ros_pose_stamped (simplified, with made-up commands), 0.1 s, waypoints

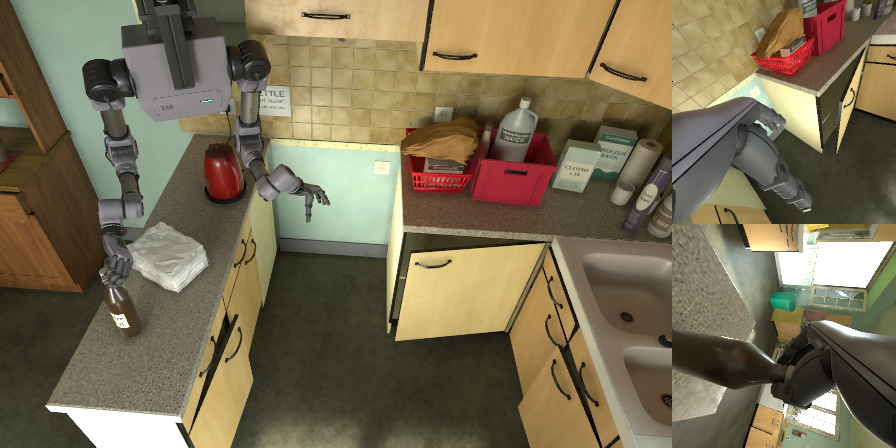R 399 -345 249, 56 -60 -57, 73 68 0, 22, tips 15 28 124, 22 66 126, 5 64 125, -12 59 121, -31 60 109. L 265 361 220, 25 14 -96, 62 -78 4, 96, tips 15 12 123, 26 -105 124, 5 -106 125, -16 -106 122, -40 -102 103. Base. Camera 1468 -16 1356, -68 25 -69, 34 94 2
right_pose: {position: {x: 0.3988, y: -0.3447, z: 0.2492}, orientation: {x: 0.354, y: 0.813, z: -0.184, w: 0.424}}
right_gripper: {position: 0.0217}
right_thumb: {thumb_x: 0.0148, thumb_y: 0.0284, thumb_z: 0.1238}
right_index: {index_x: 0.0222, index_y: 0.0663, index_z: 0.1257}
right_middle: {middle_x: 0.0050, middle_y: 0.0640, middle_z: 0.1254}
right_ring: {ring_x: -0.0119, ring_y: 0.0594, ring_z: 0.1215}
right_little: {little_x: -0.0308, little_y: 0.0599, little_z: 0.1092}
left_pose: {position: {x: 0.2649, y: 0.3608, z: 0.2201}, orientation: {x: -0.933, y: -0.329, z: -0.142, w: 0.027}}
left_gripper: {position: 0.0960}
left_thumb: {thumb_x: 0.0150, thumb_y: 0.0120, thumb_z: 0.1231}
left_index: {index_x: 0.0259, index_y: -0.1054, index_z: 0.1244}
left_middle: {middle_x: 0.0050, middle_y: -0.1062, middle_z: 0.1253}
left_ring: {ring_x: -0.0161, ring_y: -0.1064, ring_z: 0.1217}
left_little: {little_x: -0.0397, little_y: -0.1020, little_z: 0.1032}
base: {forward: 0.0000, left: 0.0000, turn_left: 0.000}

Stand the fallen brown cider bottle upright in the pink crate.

right_pose: {position: {x: 0.3989, y: -0.3447, z: 0.2529}, orientation: {x: 0.353, y: 0.813, z: -0.185, w: 0.425}}
right_gripper: {position: 0.0073}
right_thumb: {thumb_x: 0.0188, thumb_y: 0.0624, thumb_z: 0.1088}
right_index: {index_x: 0.0202, index_y: 0.0438, index_z: 0.1172}
right_middle: {middle_x: 0.0050, middle_y: 0.0541, middle_z: 0.1214}
right_ring: {ring_x: -0.0119, ring_y: 0.0540, ring_z: 0.1197}
right_little: {little_x: -0.0307, little_y: 0.0605, little_z: 0.1092}
left_pose: {position: {x: 0.2648, y: 0.3608, z: 0.2202}, orientation: {x: -0.933, y: -0.329, z: -0.142, w: 0.027}}
base: {forward: 0.0000, left: 0.0006, turn_left: 0.001}
